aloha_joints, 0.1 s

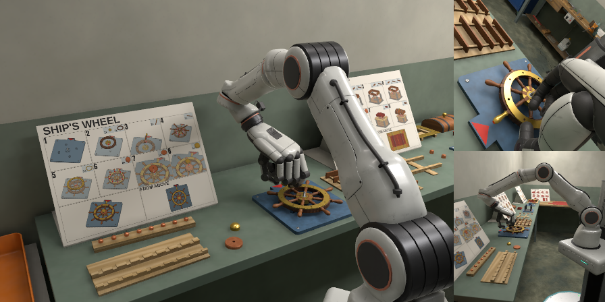R joints 44 45 72 -64 122 108, 390 -454 44, -6 1 -100, -98 17 6, 12, tips 24 42 154, 25 89 156, 9 62 105, -14 57 94, -31 56 85. Torso joints 508. Base. Camera 81 583 603, 39 -84 -38, -91 -42 -1
[0.760, 0.779, 1.249, -1.115, 2.131, 1.878, 0.09, 0.024, 0.042, 0.154, 0.025, 0.089, 0.156, 0.009, 0.062, 0.105, -0.014, 0.057, 0.094, -0.031, 0.056, 0.085, 0.508, 0.000, 0.000, 0.000]

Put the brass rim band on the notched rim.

[0.760, 0.785, 1.253, -1.105, 2.117, 1.890, 0.05, 0.025, 0.047, 0.153, 0.025, 0.084, 0.155, 0.009, 0.062, 0.103, -0.014, 0.057, 0.091, -0.030, 0.056, 0.083, 0.508, 0.000, 0.000, 0.000]
